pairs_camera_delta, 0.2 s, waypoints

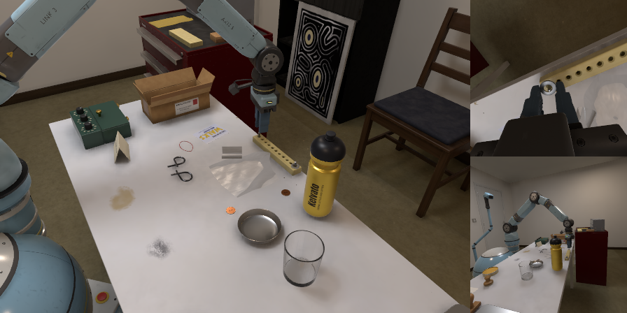R 83 -96 1144, 0 80 61, 28 58 -76, 22. Camera 1416, 0 -80 -61

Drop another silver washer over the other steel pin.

position x=-2 y=+1 z=+0 rotation rx=+0.1 ry=+0.0 rz=+0.0 grip=-22
